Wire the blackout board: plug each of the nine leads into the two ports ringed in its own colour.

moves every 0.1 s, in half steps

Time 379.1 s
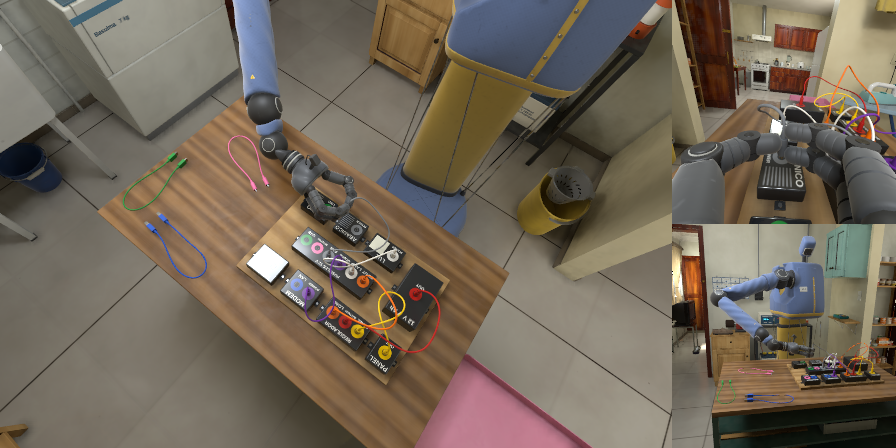C565 R523703355578519440440495420002t500486659i515510660m485511661e452624505

R539538471506502493500
R541520472e505526466
R535506481e503514476
R523498488e501508486
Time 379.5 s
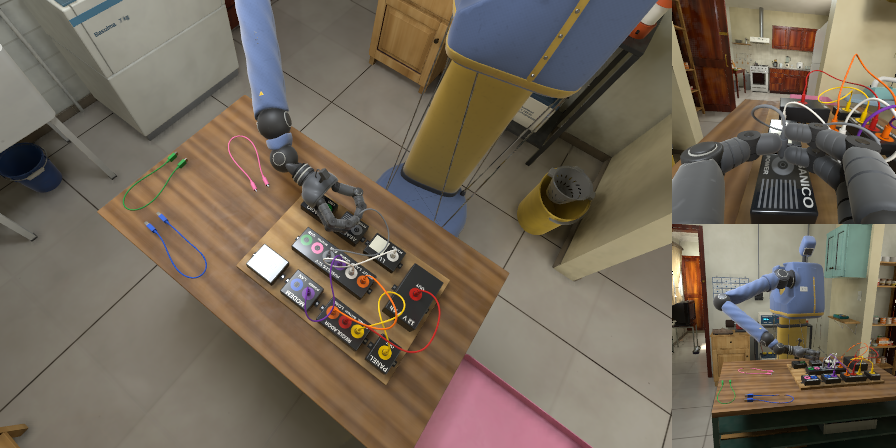C565 R530708349578518440439499421002t500486659i515510660m485511661e453630498

R514498493
hold
hold
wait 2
R502500500
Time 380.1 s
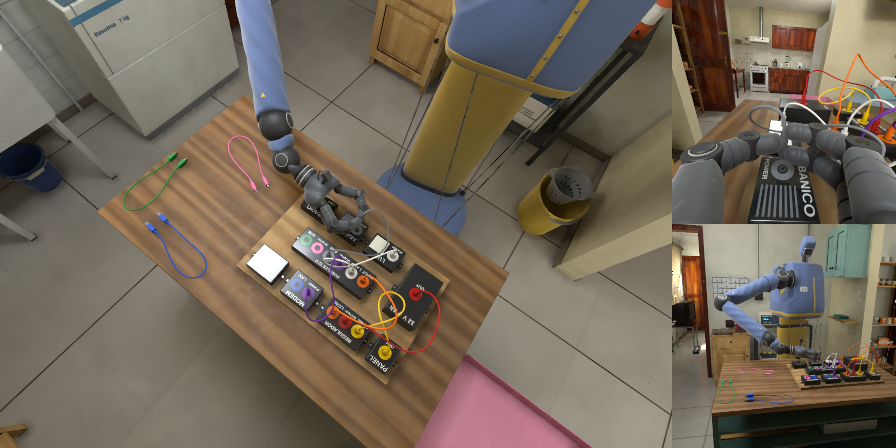C565 R531708348578518440439499421002t500486659i515510660m485511661e453631497

R500504500502500502500
R498508500504500503500
R496508499504500503500
R500508500
